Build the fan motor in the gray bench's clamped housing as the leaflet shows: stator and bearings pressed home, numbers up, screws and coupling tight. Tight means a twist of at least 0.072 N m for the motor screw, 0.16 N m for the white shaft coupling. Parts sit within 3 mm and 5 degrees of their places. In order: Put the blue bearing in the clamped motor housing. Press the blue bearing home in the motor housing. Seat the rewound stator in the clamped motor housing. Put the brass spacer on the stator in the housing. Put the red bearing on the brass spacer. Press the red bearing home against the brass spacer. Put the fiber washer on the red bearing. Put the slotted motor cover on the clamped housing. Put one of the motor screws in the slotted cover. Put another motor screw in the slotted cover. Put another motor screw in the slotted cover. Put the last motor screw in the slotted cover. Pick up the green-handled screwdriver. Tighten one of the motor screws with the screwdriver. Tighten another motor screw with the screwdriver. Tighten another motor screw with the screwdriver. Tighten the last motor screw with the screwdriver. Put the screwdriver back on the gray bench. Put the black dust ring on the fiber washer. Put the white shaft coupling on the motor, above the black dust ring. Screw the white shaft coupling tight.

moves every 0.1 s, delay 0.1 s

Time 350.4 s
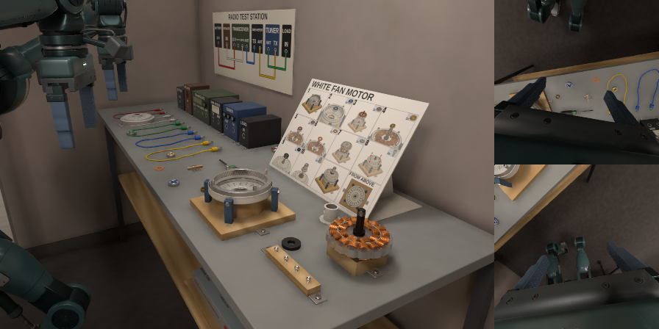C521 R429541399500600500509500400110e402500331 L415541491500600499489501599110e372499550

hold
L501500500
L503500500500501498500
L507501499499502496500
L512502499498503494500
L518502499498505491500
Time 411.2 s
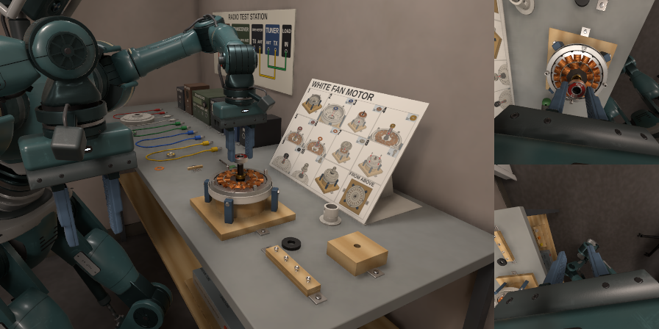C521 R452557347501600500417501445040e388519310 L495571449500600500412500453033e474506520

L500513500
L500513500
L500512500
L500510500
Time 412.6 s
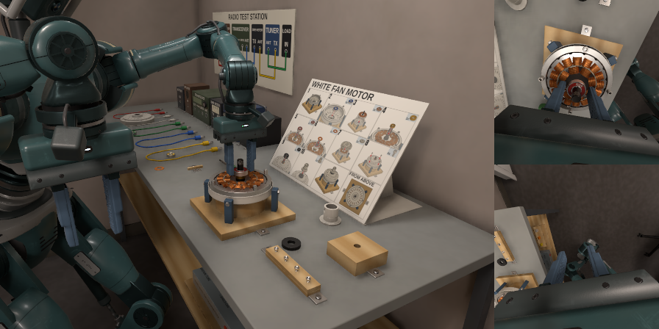C521 R452557347501600500417500445040e388519310 L495578449500600500412500453041e475509520

L500492501
L500494501
L500497500
hold
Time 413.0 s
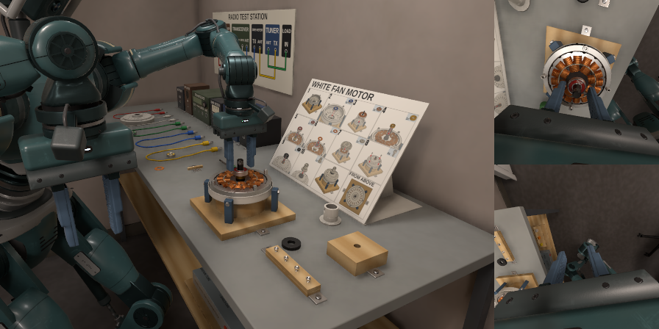C521 R452557347501600500417500445040e388519310 L495575449500600500412500453041e474508520

hold
L500500500500500500495
hold
L500500500500500500495
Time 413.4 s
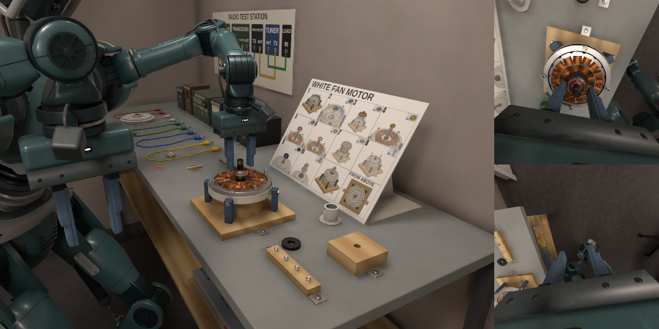C521 R452557347501600500417500445040e388519310 L495575449500600500412500453036e474508520

hold
L500500500500500500495
hold
L500500500500500500495
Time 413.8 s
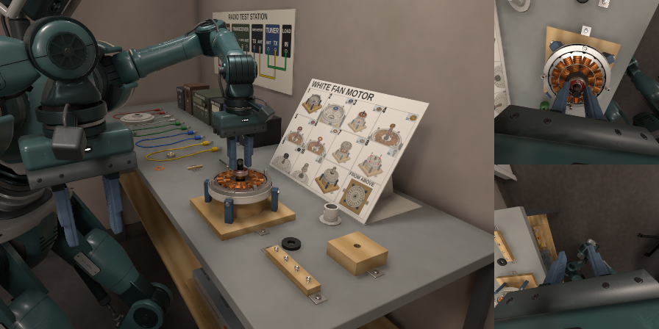C521 R452557347501600500417500445040e388519310 L495575449500600500412500453026e474508520

hold
L500501500
L500503500
L500505500
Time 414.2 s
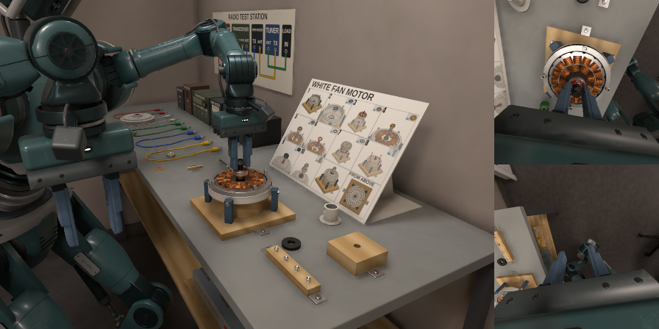C521 R452557347501600500417500445040e388519310 L495575449500600500412500453021e474508520

L500506500
L500506500500500500497
L500508500
L500511501
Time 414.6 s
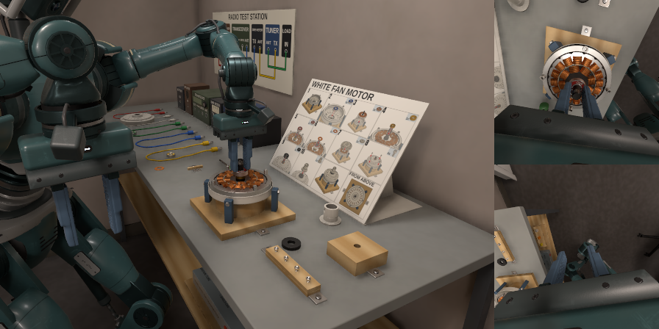C521 R452557347501600500417501445040e388519310 L495576449501600500412501453019e475508520

L500513501
L500516501
L500518501
L500520501
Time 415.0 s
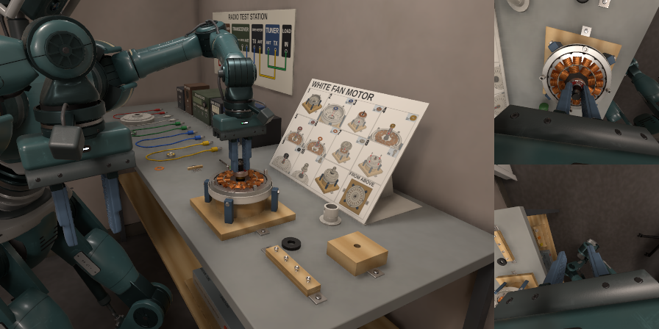C521 R451557347501600500417501445040e388519310 L495577449501600499412501453018e475509520

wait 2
L500512501
L500503501e499496499
L500491501
L500479502
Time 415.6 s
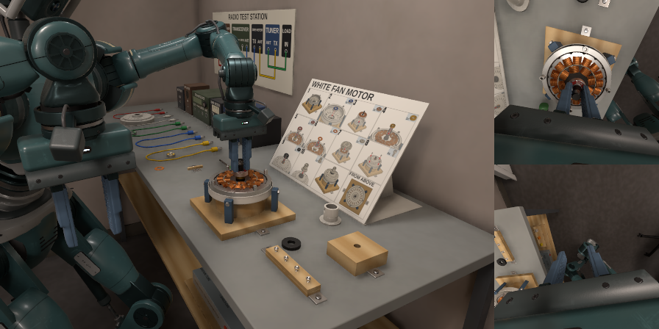C521 R452558347501600500417500445040e388519310 L495576449500600500412500453018e474507520

L498472508
L496475517500500500522
L494483531
L492489543
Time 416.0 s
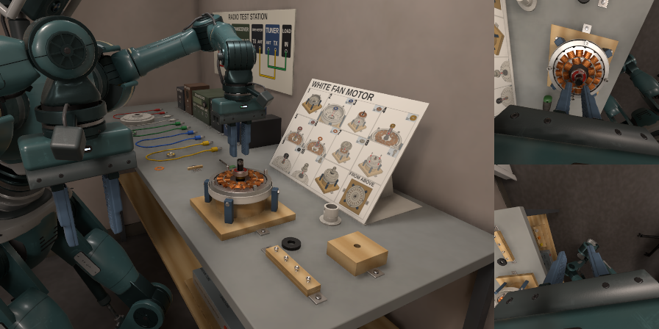C521 R452557347501600500417501445040e388519310 L494566455500600500412500453028e470504528

L491492548
L491493547
L491493547e473505540
L490493547
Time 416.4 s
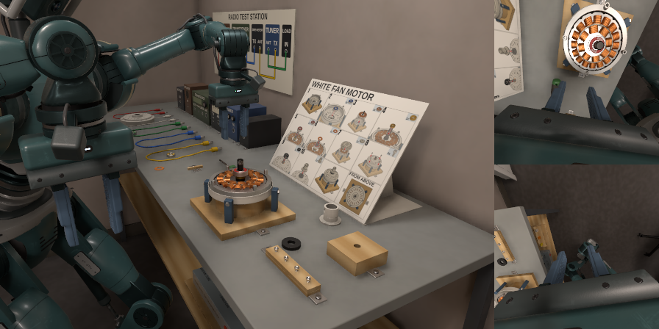C521 R452557347501600500417501445040e388519310 L490562475501600500412500453040e460506546

L490492548
L491493547
L491493546
L492494543
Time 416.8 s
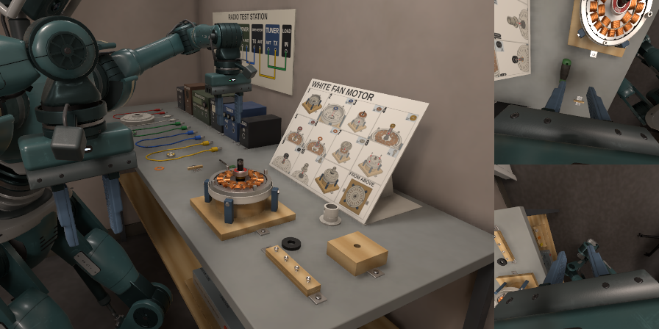C521 R452557347501600500417501445040e388519310 L486559496501600500412501453040e446512561

L494495533
L496496523
L498498511
hold
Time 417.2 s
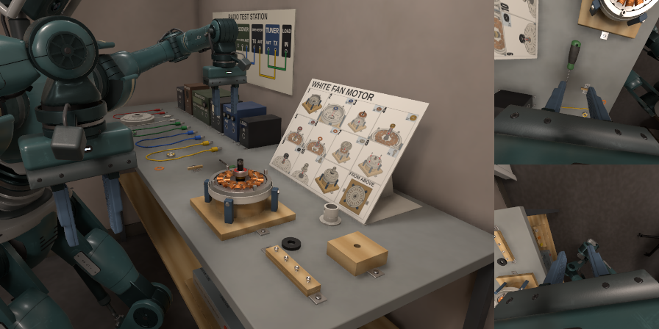C521 R452557347501600500417501445040e388519310 L483557509501600500412501452040e438517567

L500500500
hold
B500501502
B498504510
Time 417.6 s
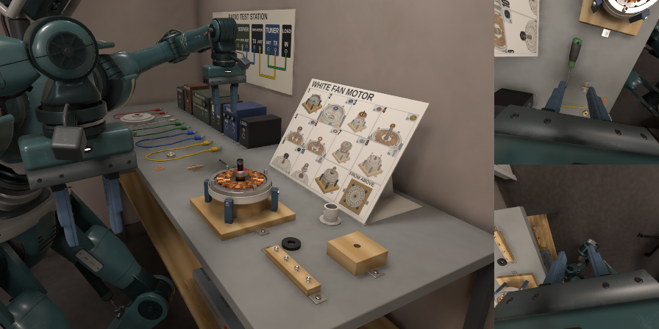C521 R452557347501600500417501445040e389519310 L483557509501600500412501452040e438517567

B494510525
B490516541
B487521555
B485524564
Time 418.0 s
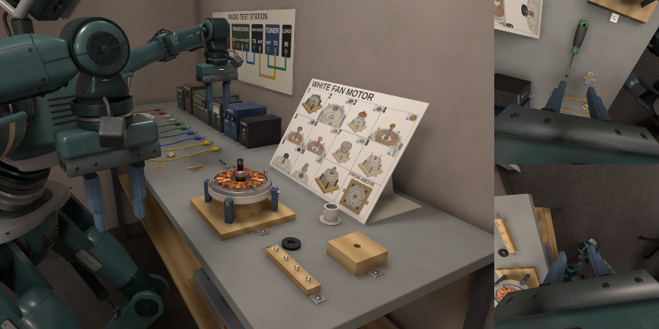C521 R460557362501600500423501436040e401519319 L473557527500600501418501443040e422517579

B484525567
B484524563
B487521554
B490516542
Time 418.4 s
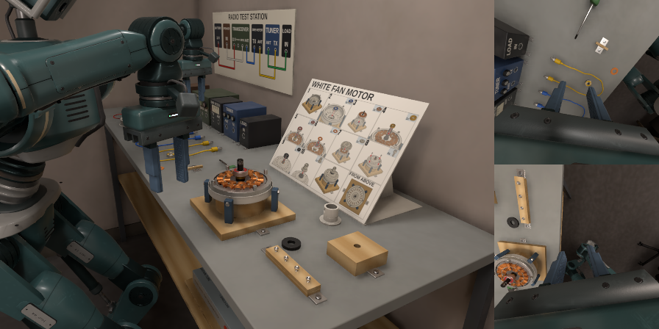C521 R469557390500600500437500423040e419519336 L451557554501600500430501429040e391517596

B495509524
B498504511
B499506513
B498512528
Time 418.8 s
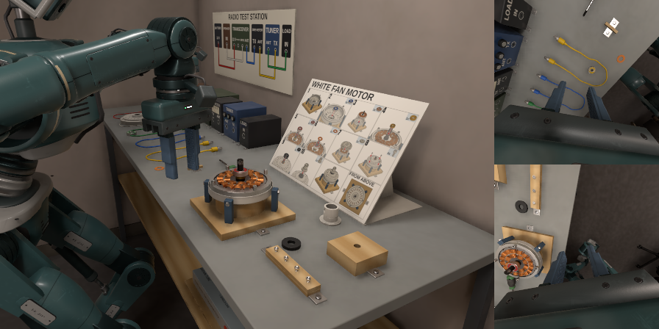C521 R471558398500600500441501419040e425519342 L444557561500600501434501425040e382517600

B496520546
B494526559
B494528566
B494528567
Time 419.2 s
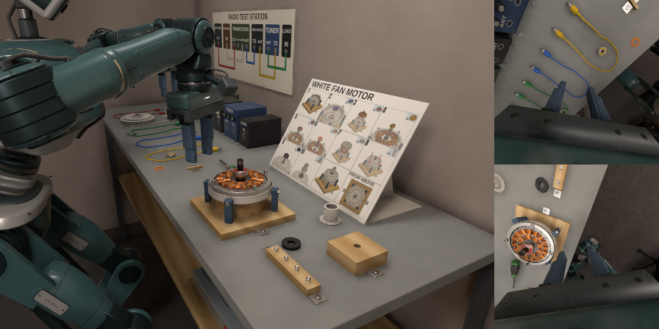C521 R477557426500600500455500411040e440519362 L424557582500600501447501415040e356517610

B494526562
B495523551
B497516537
B498508519
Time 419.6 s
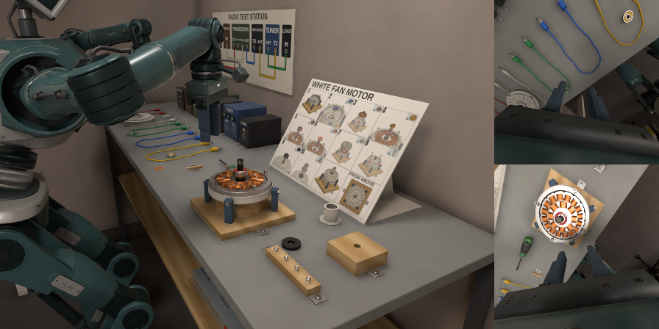C521 R478557452501600500469500405040e451519383 L401557598501600500461501408040e330517615

hold
hold
hold
hold
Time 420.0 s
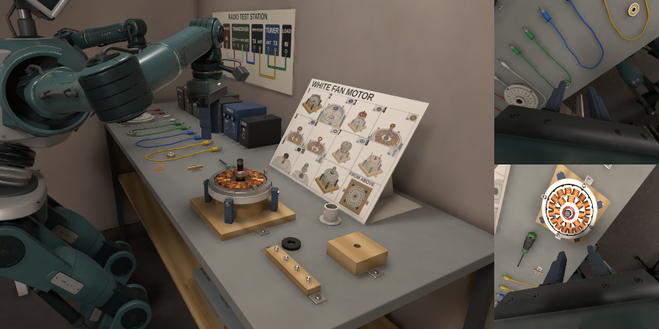C521 R478558453500600500470500405040e452519384 L400557598500600501462501408040e328517615

hold
hold
R496497505
R491495512500500500503
R484503523
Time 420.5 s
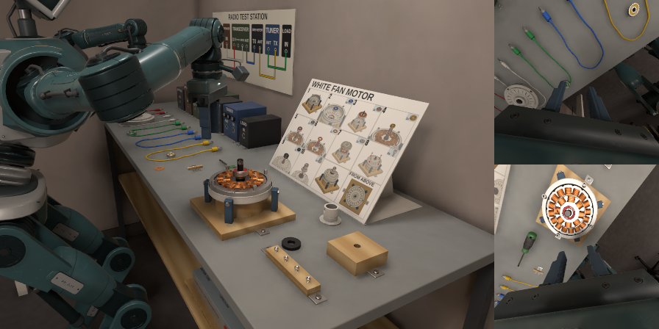C521 R477557454500600500470501405040e453518386 L400557598500600501462501408040e328517615

R477515531
R474522535
R473523537e519492527
R473522537e519490531
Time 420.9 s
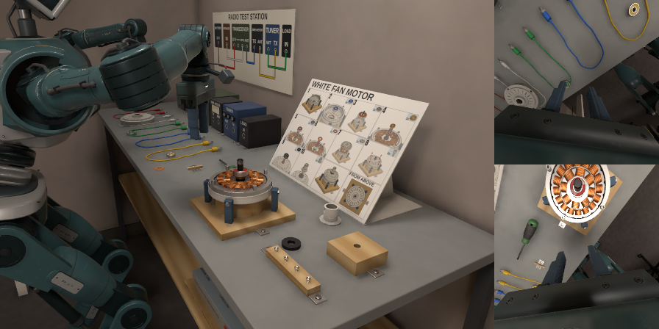C521 R467563468501600500470500405043e460515396 L400557598500600501462501408040e328517615

R473523536501499501500
R473523536
R473523536
R473522536
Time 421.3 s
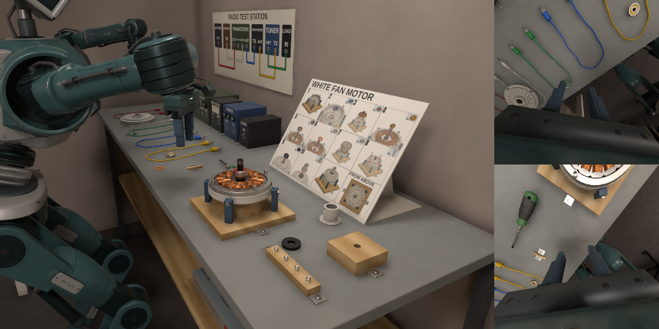C521 R456573484501600500471500404043e468513413 L400557598500600501462501408040e328517615

R474522536e514500549
R474523537500500501500e511500553
R473523537
R473522537
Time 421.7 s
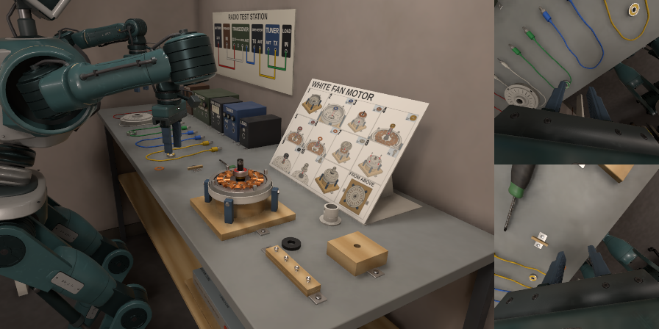C521 R444583500500600500471500404043e473513435 L400557598500600501462501408040e328517615

R474522536
R475522535
R477522532
R484520522
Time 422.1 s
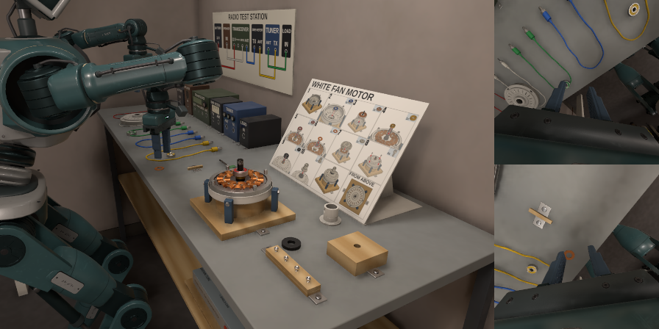C521 R432594517500600499471500404043e472519457 L400557598500600501462501408040e328517615

R491516512
R496509505501499500500
hold
hold
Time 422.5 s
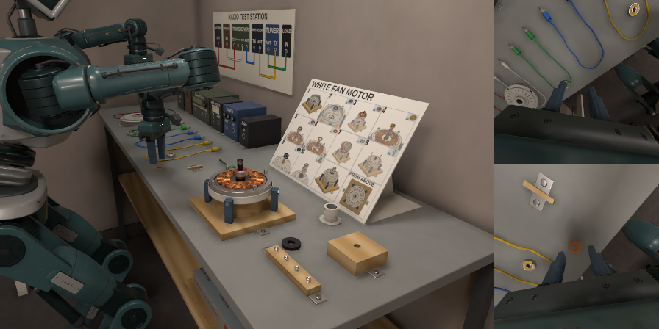C521 R429598520500600500471500404043e471522462 L400557598500600501462501408040e328517615

hold
hold
hold
R501500500
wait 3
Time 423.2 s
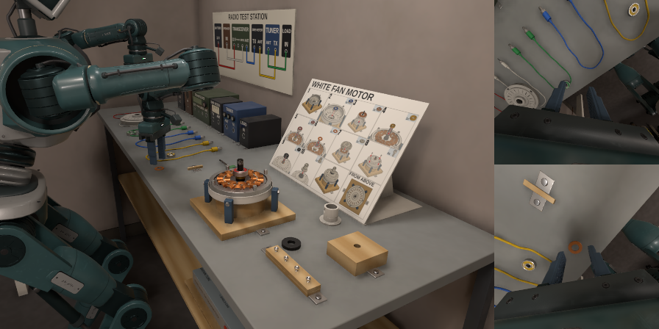C521 R430598520500600500472500404043e471522462 L400557598500600501462501408040e328517615

R501508501
R501516502
R500517502499500501500e499507505
R500512501
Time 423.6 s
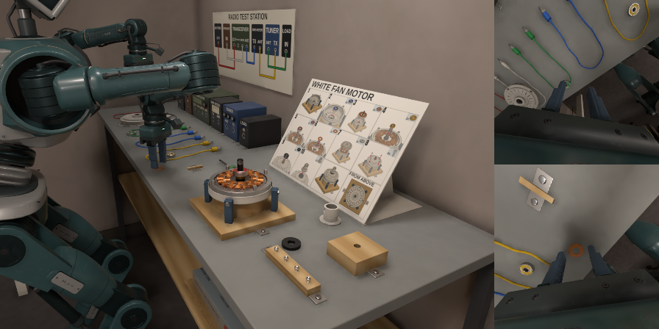C521 R430603521500600500472500404043e471525463 L400557598500600501462501408040e328517615

R500506500500500500500
R500502500
hold
R500501500500500500497
hold
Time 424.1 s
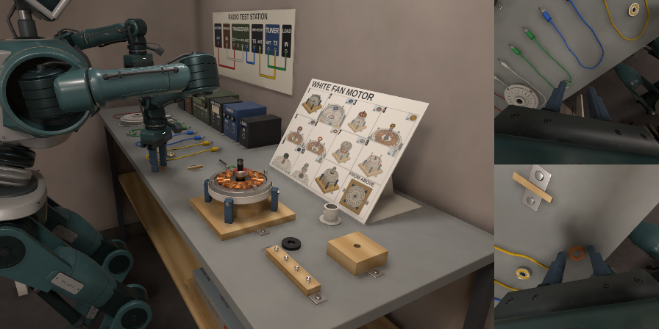C521 R430605521500600500472500404043e471525463 L400557598500600501462501408040e328517615

R500501500500500500497
R500501500500500500497
hold
R500501500500500500497
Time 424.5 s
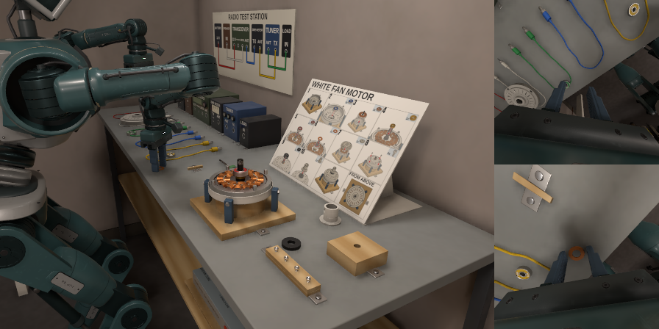C521 R430605521500600500472500404038e471525463 L400557598500600501462501408040e328517615

hold
R500501500500500500497
hold
R500501500500500500497
